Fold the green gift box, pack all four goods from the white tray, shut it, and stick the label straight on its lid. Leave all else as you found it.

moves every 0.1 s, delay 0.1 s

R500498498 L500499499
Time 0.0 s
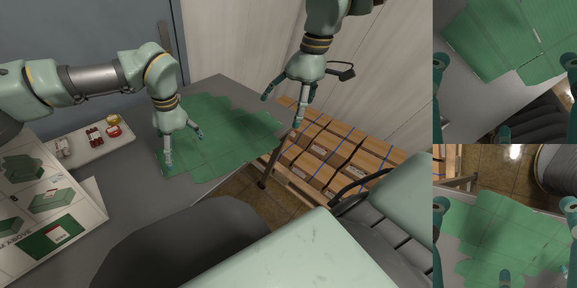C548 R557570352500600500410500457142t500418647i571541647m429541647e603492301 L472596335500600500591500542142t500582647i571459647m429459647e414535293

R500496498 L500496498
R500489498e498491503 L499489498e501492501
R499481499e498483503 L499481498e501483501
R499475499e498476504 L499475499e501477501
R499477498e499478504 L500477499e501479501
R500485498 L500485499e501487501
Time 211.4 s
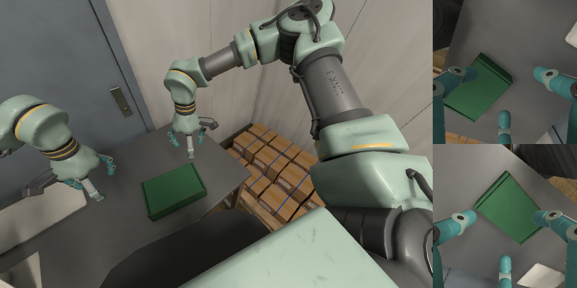C548 R478607346493599490430488429074t500452647i537522647m462522647e548523345 L408608304492600497401492488073t500548646i537479647m463478647e370549250

R502490525497495508500t500511500i490494500m510494500 L423492471501512509500t500490500i496502500m504503500
R502491525497496508500t500512500i496497500m509495500 L423492471502512509500t500497500i495503499m505503499
R502490524497496508500t500512500i496497500m504497500 L423492471502512510500t500490498i484510496m516509496
R502490524498496508500t500506500i497498500m503498500 L423492471502512510500t500498500i498501500m502501500
R502490524498495507500t500501500i499500500 L423492470502512510500t500490498i492505498m509505498
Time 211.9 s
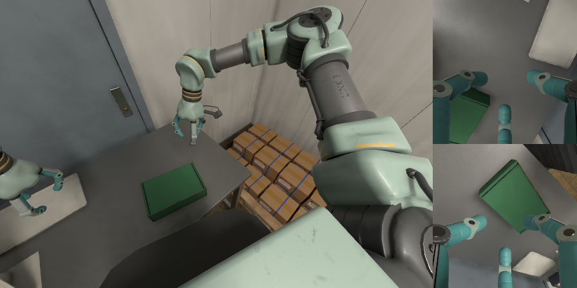C548 R478604355484598485436478426048t500467647i528516647m472516647e554527346 L377606293480598502402480504048t500537646i525486645m474485645e363545226

R502490525498495507500t500504498i494497498m507496498 L423492470502512509500t500501501i507496502m493496502
R501490525497495508500t500501500i499500500m501500500 L423492470502512509500
R501490524497495508500t500504499i496497499m504498499 L422492471501512509500
R502491524497496508500t500507499i493496498m507496498 L422492471501512510500
R503491525497496508500t500500501i501500501m498501501 L423492471501512510500
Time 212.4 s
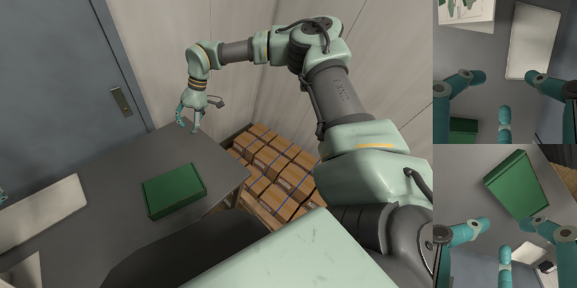C548 R478601365475595480444469423037t500472646i523513645m478513645e556531347 L346603282470595508407469519058t500537647i532482647m468482647e362547206

R503490525497496508500t500498501 L423492471502513510500
R503490525498495508500 L423492471502513509500
R502490523498495508500 L427493472502512509500
R501492516i501501500 L447494479
L471496487
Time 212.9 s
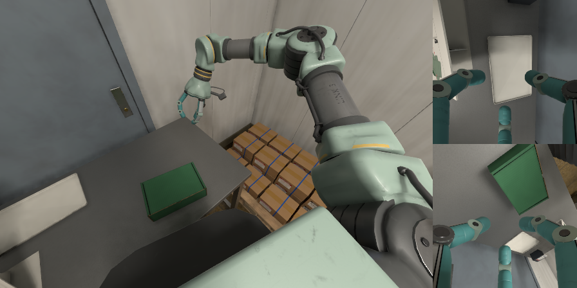C548 R478597375467591475453461421043t500470647i526515647m474515647e555534348 L316601271461591516415458533059t500537647i532482647m467481647e364550195

Le500498502
hold
hold
hold
R502499499
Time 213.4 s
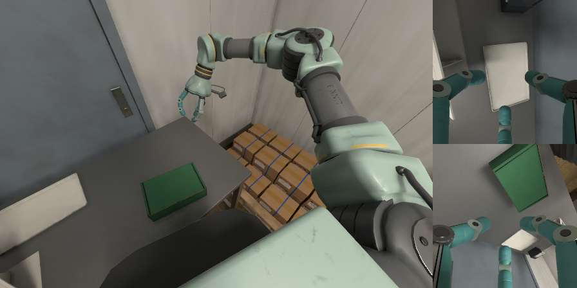C548 R478597376466591475453461421044t500470647i526515647m474515647e554535348 L313601270460590516416456533059t500537647i532482647m467481647e364550194

hold
hold
R501499501 L502497501
L502497502
R501498501
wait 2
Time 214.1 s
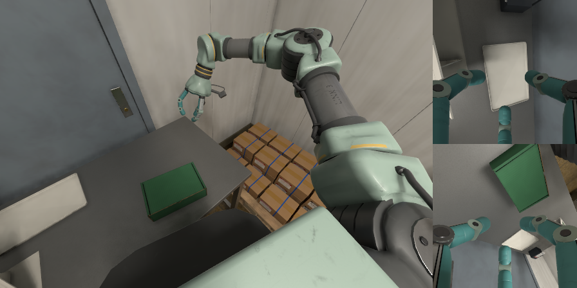C548 R477597376466591475453460421044t500470647i526515647m474515647e554535348 L313601271460590516416456533059t500537647i532482647m467481647e364549195

hold
B500501500
B497504498
B494510495
L501498498 B489516491
R501497496500500500500 B486523488
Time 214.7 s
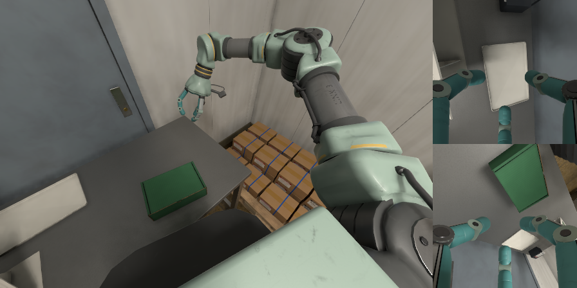C548 R477597376466591474453460421044t500470647i526515647m474515647e553534347 L313600270459590516416456534059t500537647i532482647m467481647e363549193

B481530485
B478536482
B474541479
B471546476
B468551474
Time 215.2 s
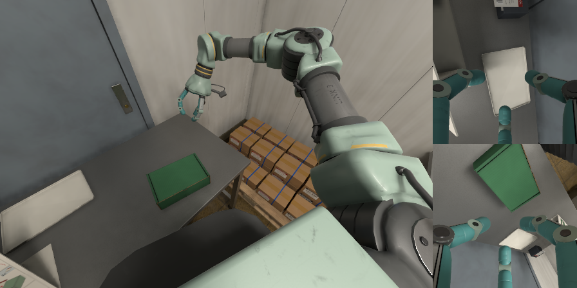C548 R477597376466591474453460421044t500470647i526515647m474515647e554535348 L313601270460590516416456533059t500537647i532482647m467481647e364549194

R500499498 B466555472
B465559470
B463562469
B461565467
B460566467
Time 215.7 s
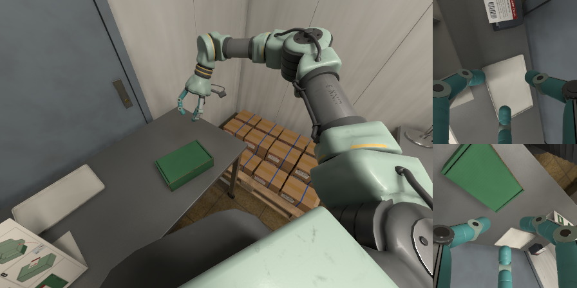C548 R477597376466591474453460421044t500470647i526515647m474515647e553535348 L313601270460590516416456533059t500537647i532482647m467481647e363549194

B460567466
B459567466
B459567466
B460566466
B462565467
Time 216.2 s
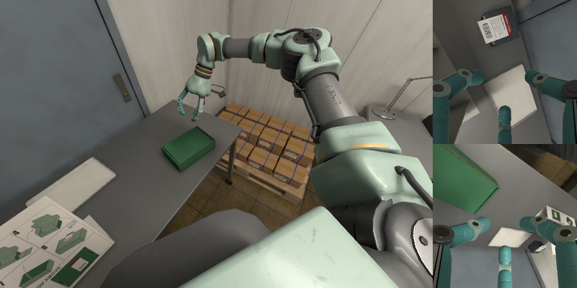C548 R477597376466591474453460421044t500470647i526515647m474515647e553535349 L313601271460590516416456533059t500537647i532482647m467481647e364549195

B463562468
B464559471
B466555473
B469551474
B472545476
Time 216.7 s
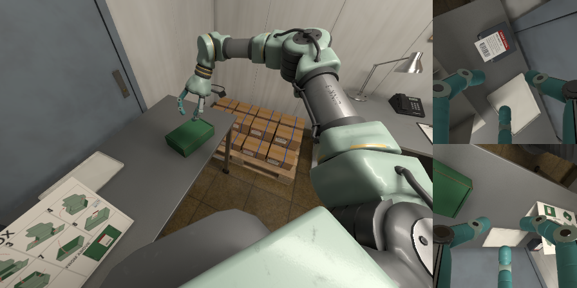C547 R478597377466591474453460421044t500470647i526515647m474515647e554535349 L314601271460590516416457533059t500537647i532482647m467481647e364549196

B475540479
B478535483
B482529485
B486523488
B490516491
